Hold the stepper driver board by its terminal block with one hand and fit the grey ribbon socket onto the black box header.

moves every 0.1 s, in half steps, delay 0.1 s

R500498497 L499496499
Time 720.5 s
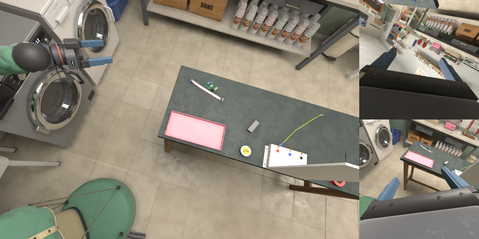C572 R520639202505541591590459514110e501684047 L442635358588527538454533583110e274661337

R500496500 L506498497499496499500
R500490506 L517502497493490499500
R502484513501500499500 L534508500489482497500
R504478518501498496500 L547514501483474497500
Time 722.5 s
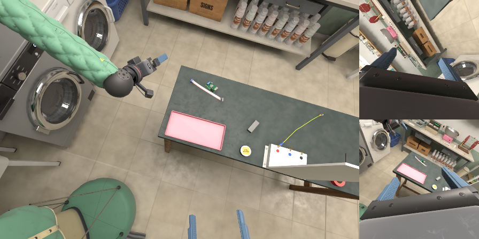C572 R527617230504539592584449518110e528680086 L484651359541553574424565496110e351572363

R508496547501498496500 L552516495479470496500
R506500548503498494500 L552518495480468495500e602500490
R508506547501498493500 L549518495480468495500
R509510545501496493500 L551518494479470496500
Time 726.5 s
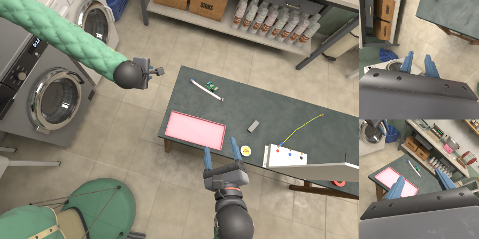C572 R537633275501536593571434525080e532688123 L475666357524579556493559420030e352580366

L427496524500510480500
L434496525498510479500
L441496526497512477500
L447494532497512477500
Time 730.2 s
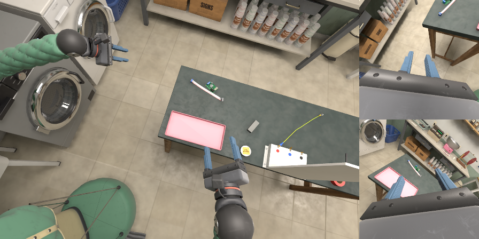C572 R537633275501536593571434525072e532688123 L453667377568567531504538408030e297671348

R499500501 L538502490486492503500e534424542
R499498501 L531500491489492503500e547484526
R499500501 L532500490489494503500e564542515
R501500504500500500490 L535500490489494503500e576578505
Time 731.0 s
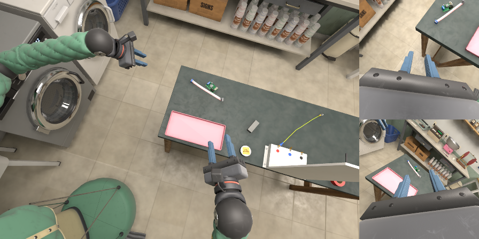C572 R538635279501536593570433525041e532689126 L474670373560577523517516403030e328676358

R502506518500498497490 L594506478473482507500
R502508521503498497500 L604508476469480509500
R503508523 L610510473468480510500
R505510521500500497500 L607508473469480509500
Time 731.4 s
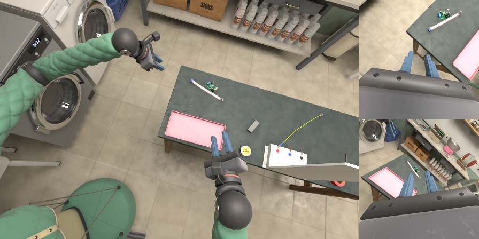C572 R539637283500535594569432525030e532689129 L492672369553583515527500404030e351683357

R505508521500498497500 L603506475470480507500
R502508521501498496500 L604506473472482509500
R502508521501498496500 L607508473473484513500
R503508523 L607508473475484514500
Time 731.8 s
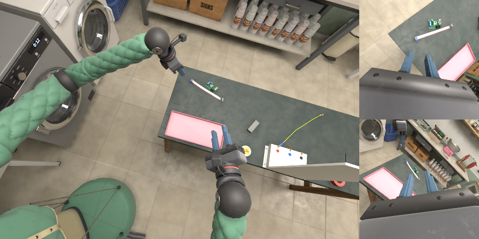C572 R540640289500535594567430526030e531690133 L515675364545589502541481411030e380687353

R503508523500498497500 L606508472478486517500
R503508523 L600508472482492521500
R502508521503498497500 L601508470486496526500
R505510521 L599508470490502530500
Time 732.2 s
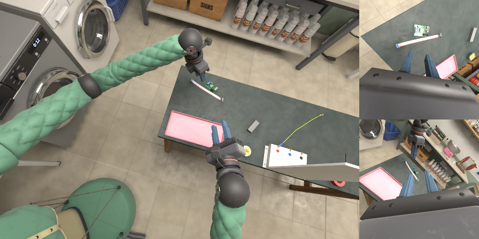C572 R541642294500535594565429527030e531690137 L538677359533594490552473419030e408683345

R505510521500498497500 L597508469496506533500
R503506523500498497500 L594510469498510534500
R502508521501500496500 L587516471499510535500
R500508520501500496500 L573534471499510530500
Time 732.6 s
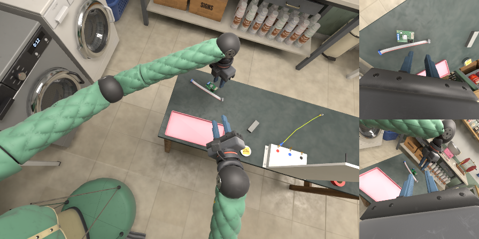C572 R542645299499534594563428527030e531690140 L558680353510598484555481418030e436669335

R502506516 L549562475500506520500
R502504513 L528578483502504513500
R500502511501498499500 L508572489
R499500507 L497546494
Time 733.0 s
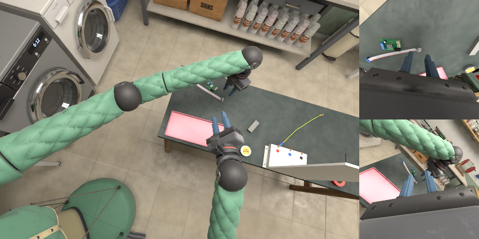C572 R543647303499534594562426527030e530691144 L571692348492598483553490416030e454658322

L494522497
hold
hold
hold
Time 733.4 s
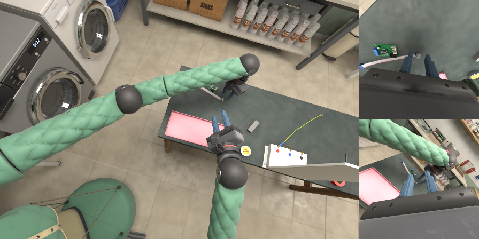C572 R543647304499533594561426527030e530691144 L571698347491598484552491415030e454661321

R499496499 L499498499
hold
R496494499
hold
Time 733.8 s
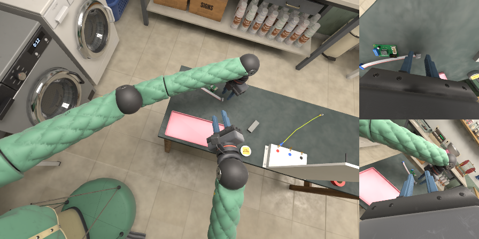C572 R543647304499533594562426527030e530691144 L571699347492598484553491415030e454661321

R497496500
hold
L497496497
L497498497500500500490
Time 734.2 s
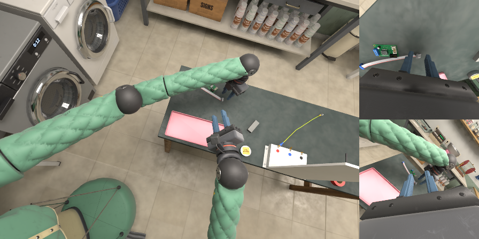C572 R543647304499533594561426527030e530691144 L571699347492598484553491415030e454661321

L494514494499502499500
L493528490499504499500
L494532492
Re496506510 L497524494501502499500
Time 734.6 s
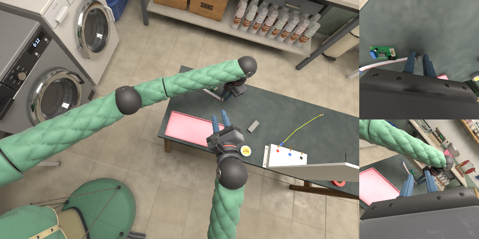C572 R543647304499533594562426527030e530691144 L570703346492598483551490415020e453664321

L499510496
L497502497
hold
L497496497500500500479
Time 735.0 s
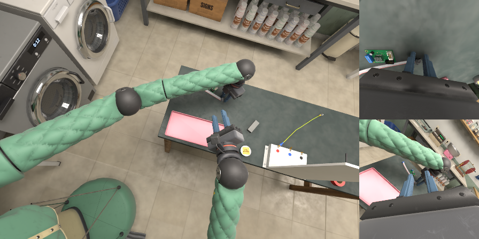C572 R543647304499533594562426527030e530691145 L570706346492598484551490414020e452666321

hold
hold
hold
hold
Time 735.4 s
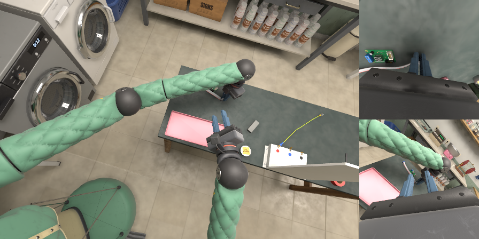C572 R543647304499533594562426527030e530691145 L570706346492598484551490414006e453666321

hold
hold
hold
hold
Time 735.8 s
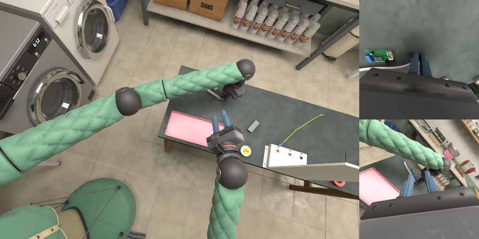C572 R543647304499533594562426527030e530691145 L570706346492598484551490414006e453666321

hold
hold
hold
hold
